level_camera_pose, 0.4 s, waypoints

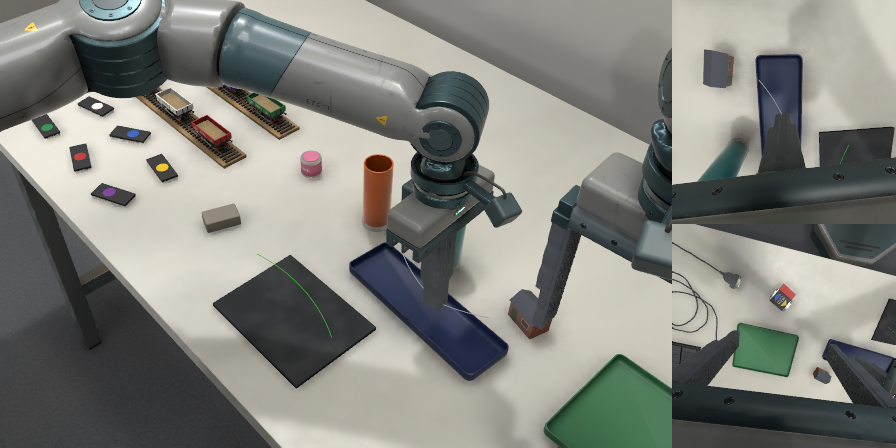R 227 492 356, 0 100 0, -72 0 69, 128. L 115 684 585, 3 100 -3, -70 0 -71, 0. Camera 737, 0 69 72, 100 1 0
R557623339500600500428500569128 L529671396503600497430500429000

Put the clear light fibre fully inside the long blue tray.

L529677396503600497429500429000
